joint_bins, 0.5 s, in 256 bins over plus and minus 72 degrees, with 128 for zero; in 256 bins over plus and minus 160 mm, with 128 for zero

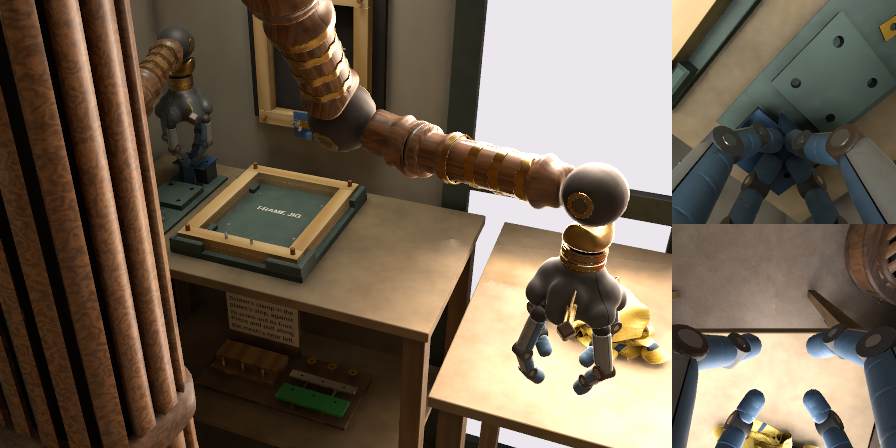R joints -17 39 113 114 145 95 24, 267 -607 138, 0 0 -100, 63 77 0, 65, tips 0 -42 179, 42 0 179, 0 42 179, -42 0 179. L joints -3 20 25 76 -8 -94 -15, 662 387 70, -1 -1 -100, -100 -10 1, 10, tips 0 14 178, 14 0 179, 0 -16 179, -16 0 179. Torso joints 604. Base. Camera -626 -723 895, 75 41 -52, 48 -88 -1

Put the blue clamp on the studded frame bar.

128 128 128 128 128 128 128 85 128 128 128 128 128 128 128 128 128 128 128 128 122 121 127 150 131 113 133 0 128 128 128 128 128 128 128 128 128 128 128 128 128 128 128 128
